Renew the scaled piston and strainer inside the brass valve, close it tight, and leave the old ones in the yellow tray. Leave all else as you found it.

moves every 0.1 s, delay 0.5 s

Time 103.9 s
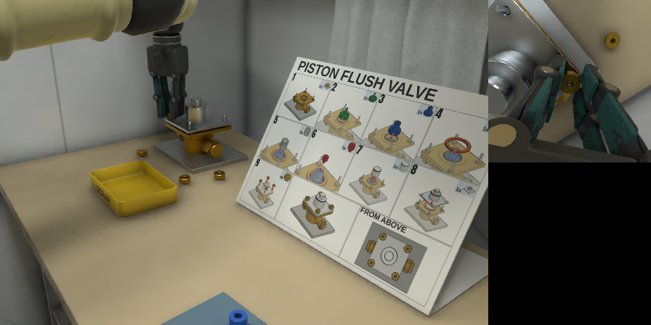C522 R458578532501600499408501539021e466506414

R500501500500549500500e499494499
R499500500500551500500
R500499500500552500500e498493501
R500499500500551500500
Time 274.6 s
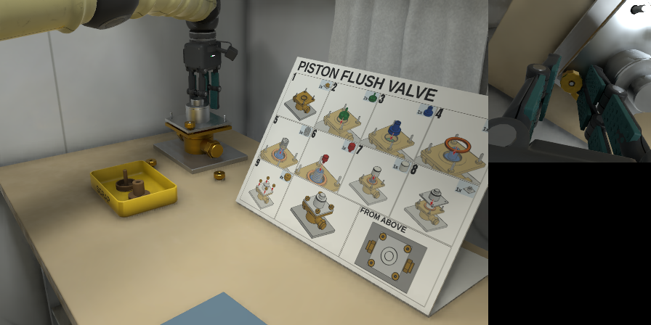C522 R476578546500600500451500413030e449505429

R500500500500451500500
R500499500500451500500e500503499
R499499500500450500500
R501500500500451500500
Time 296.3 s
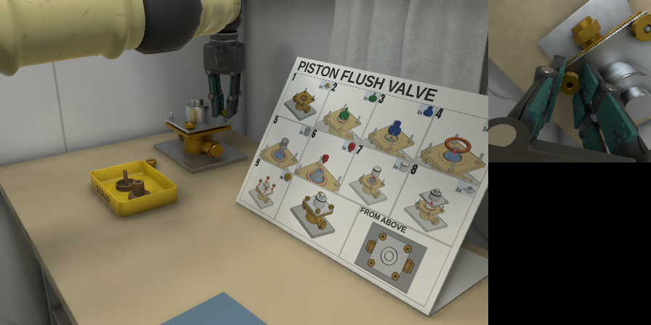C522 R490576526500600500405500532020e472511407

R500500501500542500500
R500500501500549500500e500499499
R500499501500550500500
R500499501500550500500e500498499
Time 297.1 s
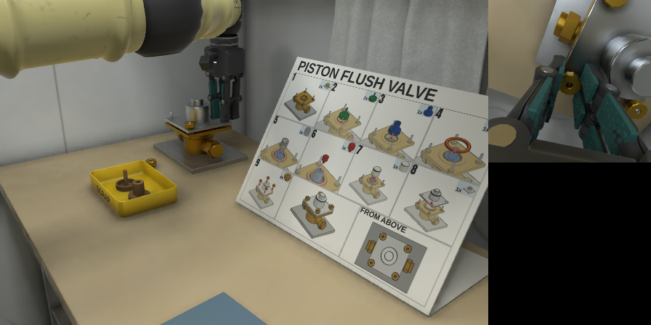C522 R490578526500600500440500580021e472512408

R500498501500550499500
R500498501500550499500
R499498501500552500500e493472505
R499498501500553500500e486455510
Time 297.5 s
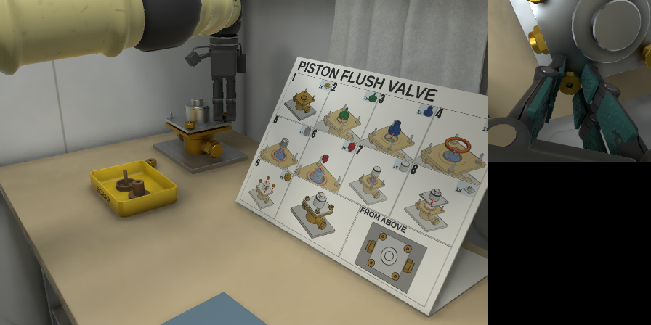C522 R489578526500600500512500599021e471510408

R500498501499553499500e482458512
R500498501499553499500
R500498501499552499500
R500498501500552500500
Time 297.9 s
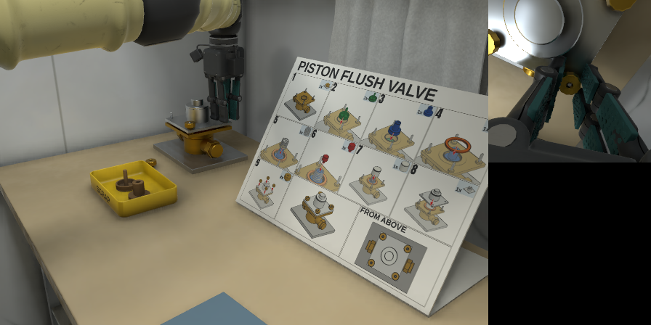C522 R489578526500600500577500563021e471508408

R500498501500552500500e495492503
R500498501499552499500
R500498501500551500500e494491504
R500498501500551500500
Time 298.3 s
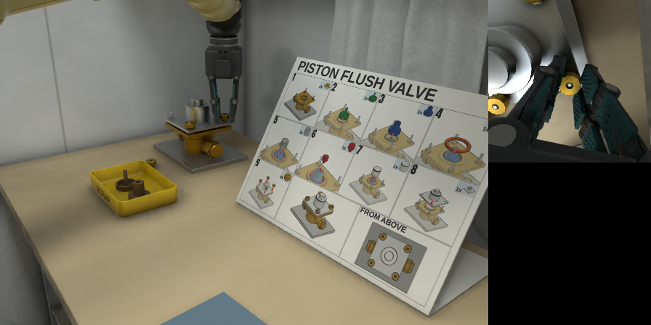C522 R489578526500600500599500488021e466493412

R500498501499552500500e493493504
R500498501500552499500
R500498501500552499500e493491504
R500498501500552500500
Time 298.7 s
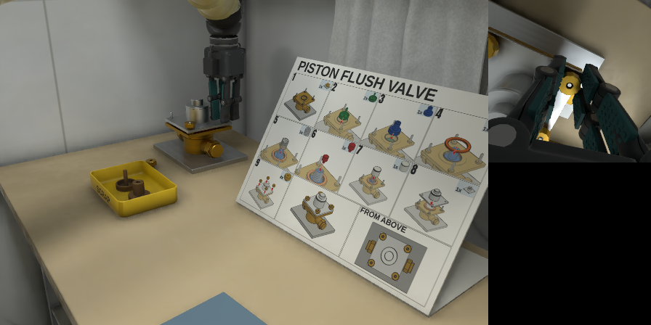C522 R489578526500600499561500421021e463489414

R501498501500541500500
R501498501500520500500
hold
R500498501500501500500
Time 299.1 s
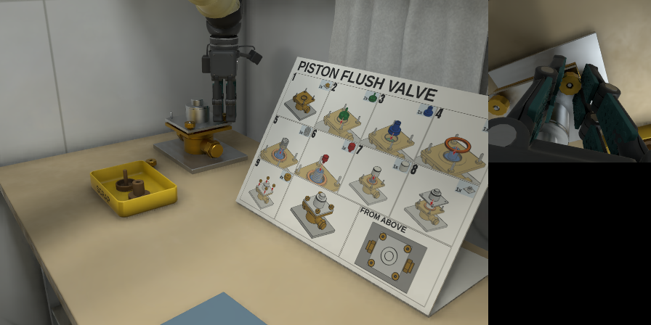C522 R489578526500600500485500401021e460485415

hold
hold
R500500500500500500500
hold
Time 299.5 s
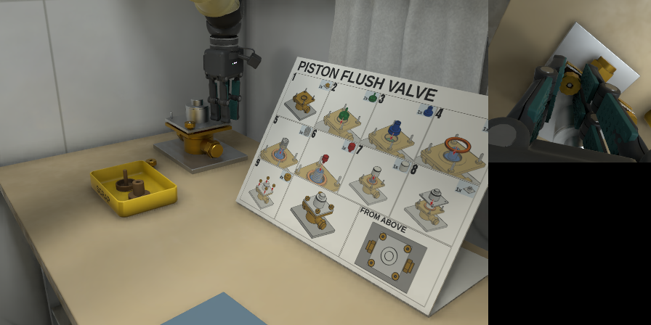C522 R489578526500600500441500419021e457482417

hold
hold
R500500500500500500500
hold
hold
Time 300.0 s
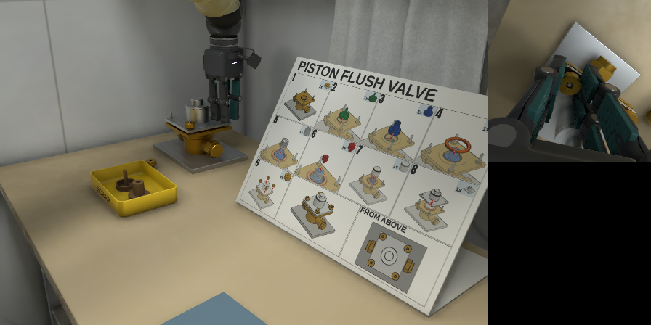C522 R489578526500600500440500420021e457482417

hold
R500499500500496500510
R500498500500490500509
R500498500500473500500
R500499500500457500500
R500500500500450500500e509511495
R500499501500449500500
R500499500500448500500
R500500500501448500500e508508495
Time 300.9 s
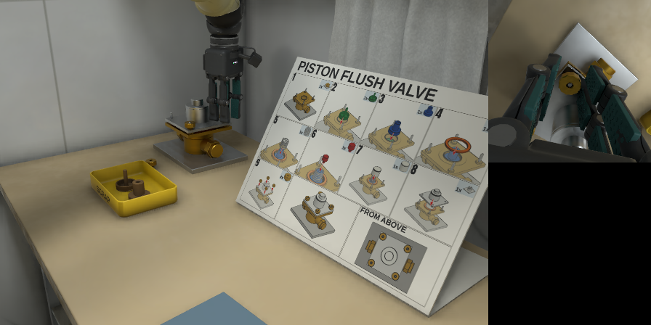C522 R489578526500600500451500413030e457482417

R500500500501448500500
R500500500500449500500e506509495
R499500500500449500500
R500500500500449500500
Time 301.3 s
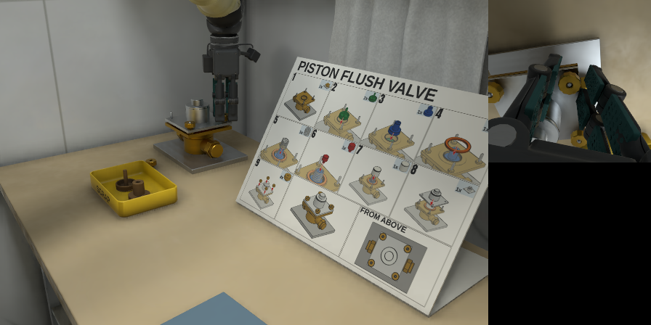C522 R490577526500600499525499403030e460486415

R500499500501449500500e506507495
R499500500501448500500
R500501500500448500500e505511497
R500500500500449500500
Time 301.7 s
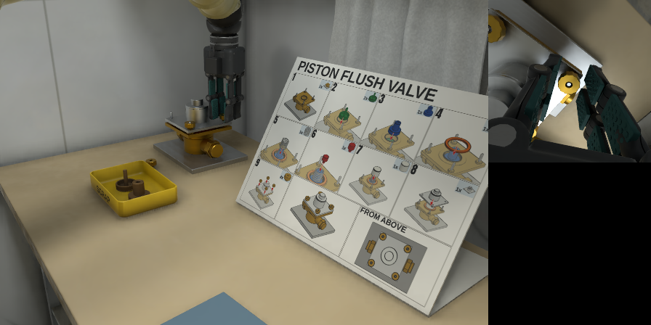C522 R489578526500600499587500450030e463489413

R500500500500449500500
R500499500501448500500e504506497
R499500500501448500500
R500500500500449500500e503508497
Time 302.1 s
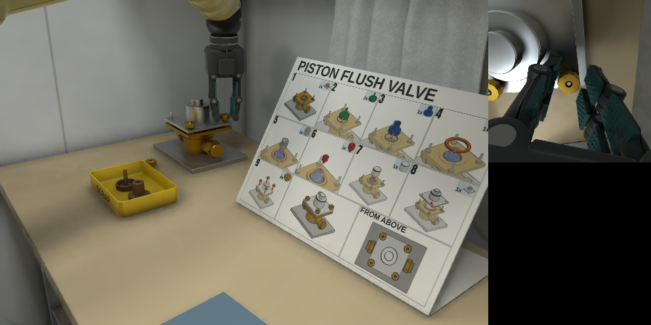C522 R490577526500600500596500527030e466493412

R499500500500449500500
R499500500501450500500e504507497
R500500500501450500500e505511496
R500500500500451500500e504514496
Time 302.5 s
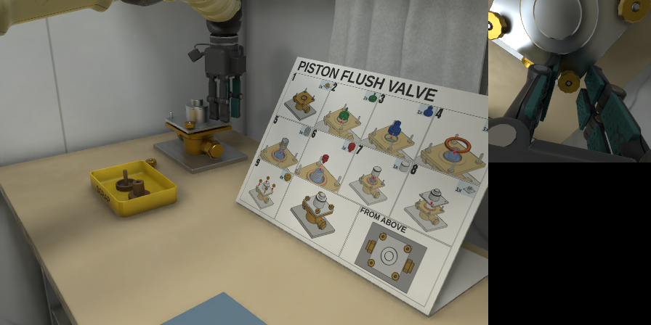C522 R490577526500600500548500588030e467496411

R500500500500452499500
R499500500500466500500
R499499500500486500488
R500500500500499500500
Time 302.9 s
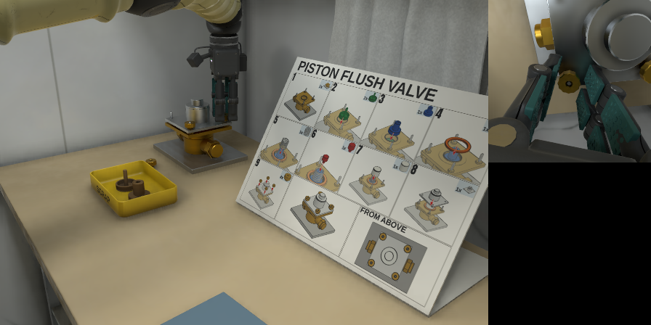C522 R489577526500600500472500596030e469499409

R500500500500506500500
R500500500500520500500
R500500500500537500500
R500500500500547500500
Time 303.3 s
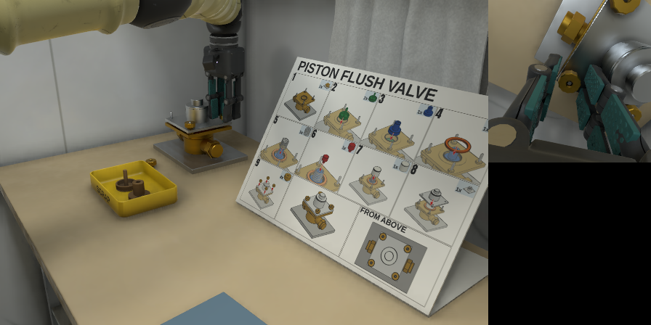C522 R489577526500600500424500565030e470503409

R500500500500551500500e498493502
R500500500500552500500
R500500500500551500500e498494502
R500500501499551500500
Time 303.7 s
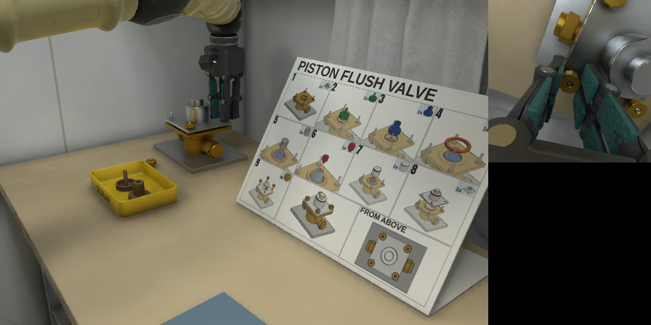C522 R489577526500600500439500580021e470502409

R500500501499552500500e495493503
R500500501499552500500
R500500501499551500500e495493502
R500500500500551499500
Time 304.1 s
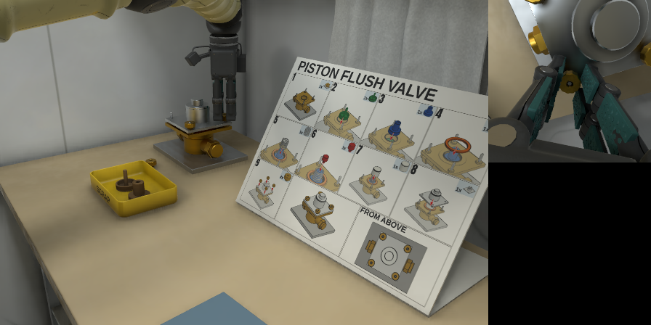C522 R489577526500600500513500599021e469498409

R500500500500552499500e497493503
R500500501499552500500
R500500501499551500500
R500501501500551500500e495493503
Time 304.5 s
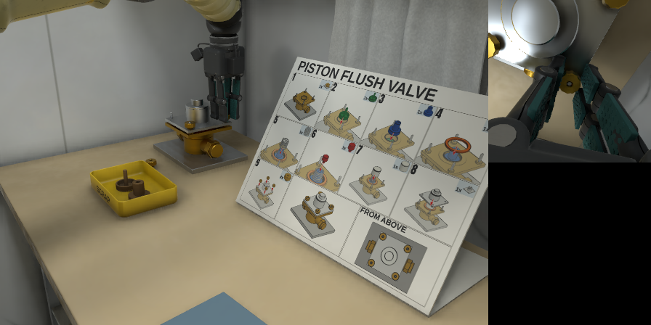C522 R489577526500600500580500560021e467495411

R500501500500551500500
R500501500500551500500e495492504
R500501500499552500500
R500501501499552500500e493494505
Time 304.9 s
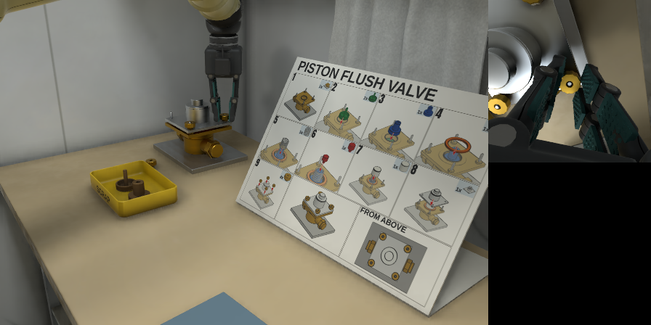C522 R489577526500600499599500485021e465492412

R500501501499551499500
R500501500500551499500
R500501500500552500500e493491504
R500501500499552500500
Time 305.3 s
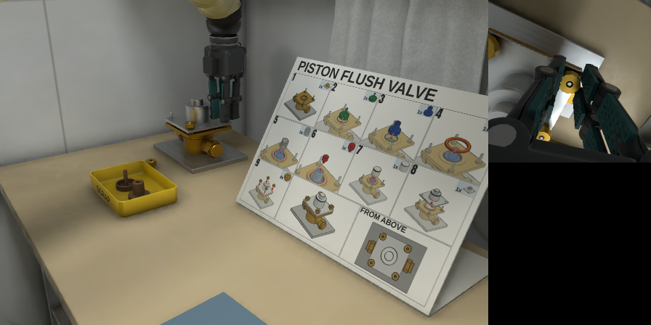C522 R489577526500600500559500419021e463488413

R500501500499539500500
R500501500499518500500e497499502
hold
R500501500500500500500
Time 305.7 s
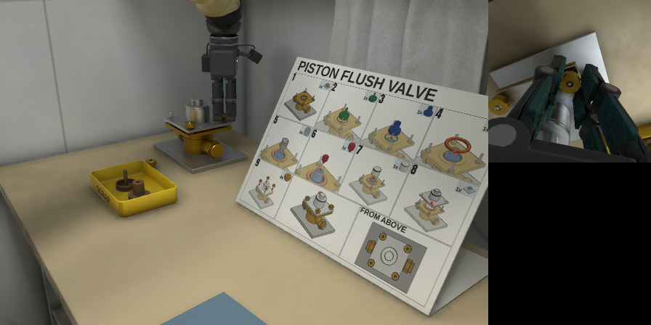C522 R489578526500600500484500401021e459484416

hold
hold
R500501500500497500510
R500500500500491500509
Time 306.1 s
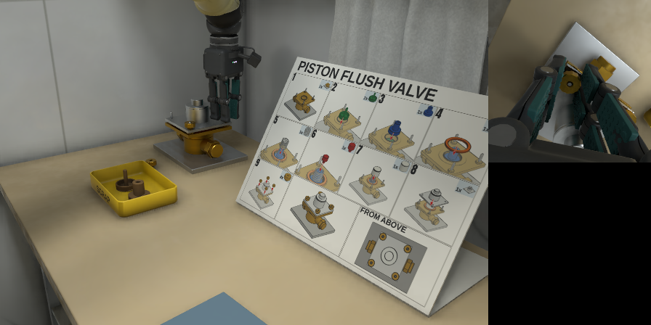C522 R489578526500600500441500419021e457482417

R500500500500474500500
R500499500500457500500e508509495
R500500500500449500500
R501500500501448500500
R500499500501449500500e508507494
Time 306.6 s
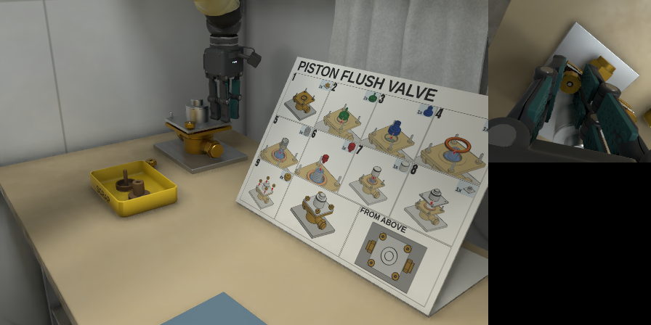C522 R489578526500600500443500418025e457482417

R500499500500449500500
R500501500500448500500e507511496
R500500500500448500500
R500500500501449500500
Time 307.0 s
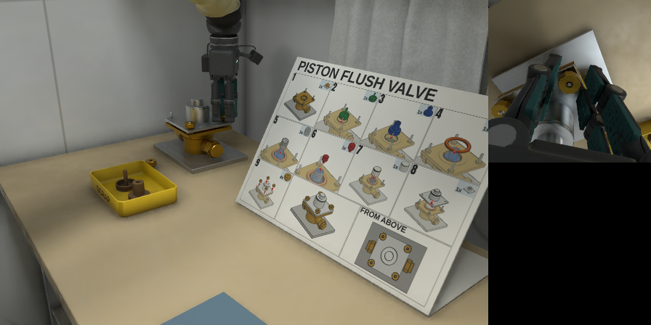C522 R489578526500600499496499400030e460485416

R499499500501449500500e506507496
R499500500500449500500
R500500500500449500500e505510497
R500500500501448500500
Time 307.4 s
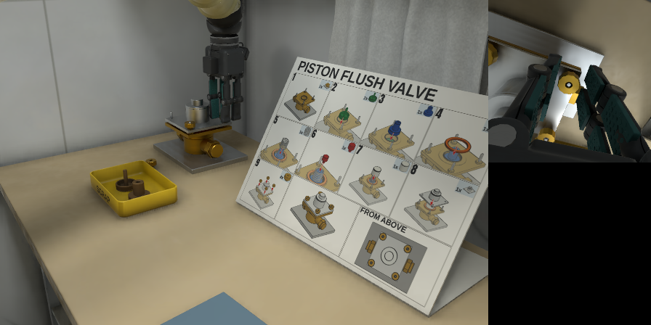C522 R490578526500600499576500435030e463490413

R500500500501449500500
R500499500500449500500e503507497
R499500500500448499500
R500501500500449500500e504510497
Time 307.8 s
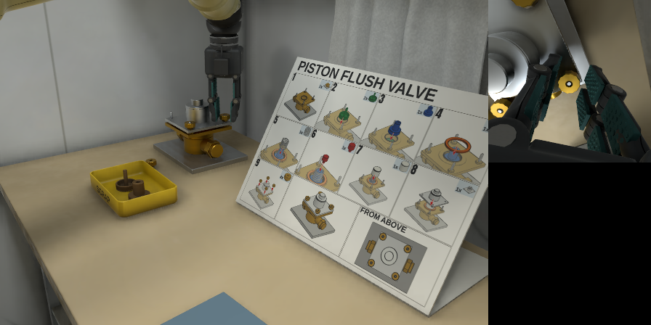C522 R490578526500600500600500497030e465492412

R500500500500449500500
R500500500501448500500
R499500500501449500500e504506497
R499500500500449500500e503510498
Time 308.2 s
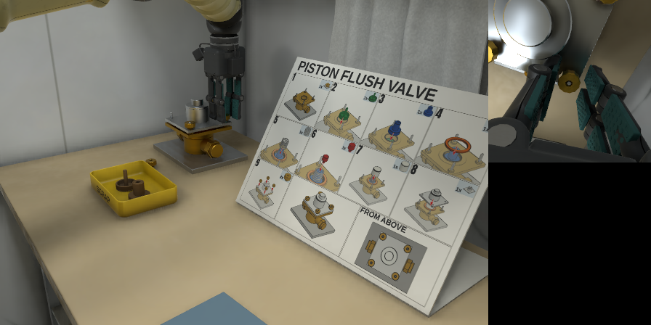C522 R490577526500600500572500570030e467495411

R500500500500450500500e504513498
R501500500500452500500
R500500500500468500500
R498500500500488500488
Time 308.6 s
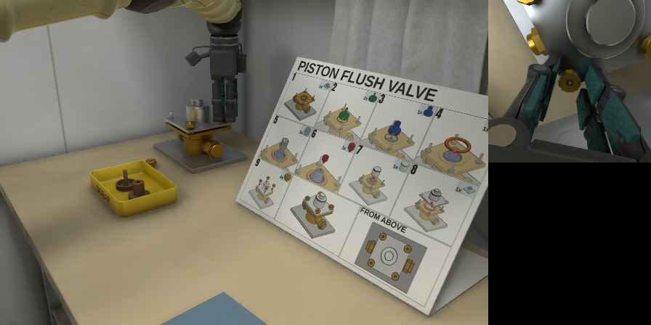C522 R490578526500600500500500600030e468498410

R499500500500500500500
R500500500500506500500
R500500500500522500500
R500500500500539500500
